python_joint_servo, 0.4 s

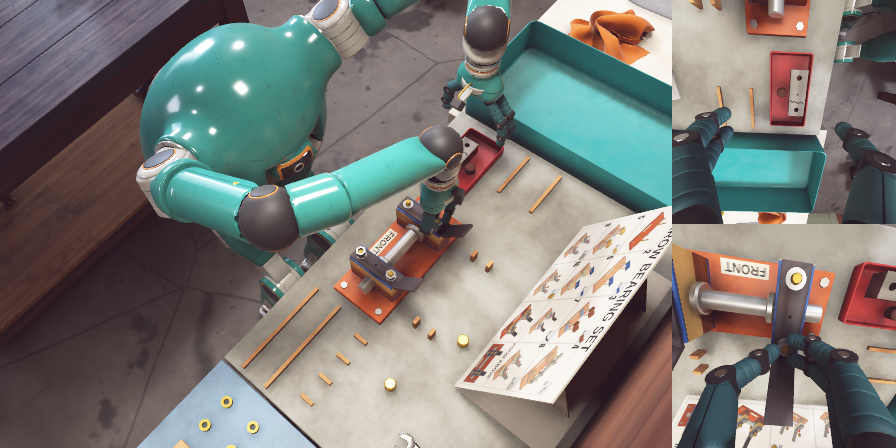R joints 147 36 -101 90 -58 75 157, 470 48 102, 0 1 -100, -15 99 1, 6, tips 0 -13 145, 12 11 147, -12 10 145. L joints 138 87 -83 117 -62 97 -121, 421 236 175, -1 0 -100, -100 4 1, 115, tips 0 66 145, 12 -65 146, -12 -65 147. Torso joints 367. Base. Camera 816 -483 1209, -39 32 -86, 76 64 -11
right.servo_j([2.572, 0.635, -1.764, 1.565, -1.004, 1.304, 2.733])
right.gripper.move(0.006)
right.move_thumb(0.000, -0.013, 0.145)
right.move_index(0.012, 0.011, 0.147)
right.move_middle(-0.012, 0.010, 0.145)
left.servo_j([2.413, 1.518, -1.445, 2.042, -1.085, 1.700, -2.114])
left.gripper.move(0.115)
left.move_thumb(0.000, 0.066, 0.145)
left.move_index(0.012, -0.065, 0.146)
left.move_middle(-0.012, -0.065, 0.147)
torso.move(0.367)
base.move(0.000, 0.000, 0.000)

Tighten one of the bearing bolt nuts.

right.servo_j([2.570, 0.630, -1.761, 1.556, -1.001, 1.305, 2.728])
right.gripper.move(0.000)
right.move_thumb(0.000, -0.010, 0.144)
right.move_index(0.012, 0.009, 0.146)
right.move_middle(-0.012, 0.009, 0.145)
left.servo_j([2.412, 1.519, -1.445, 2.042, -1.085, 1.700, -2.115])
left.move_thumb(0.000, 0.067, 0.145)
left.move_index(0.012, -0.066, 0.146)
left.move_middle(-0.012, -0.066, 0.147)
